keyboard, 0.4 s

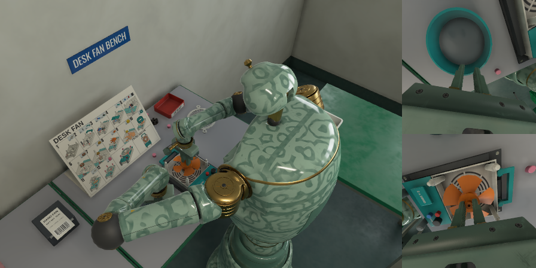R -66 1147 838, 1 100 0, -77 0 64, 17. L -155 1143 617, 0 100 0, 100 0 9, 22. Base. Camera 1231, 0 76 65, 100 0 0

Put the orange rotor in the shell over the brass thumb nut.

R> f16 x8
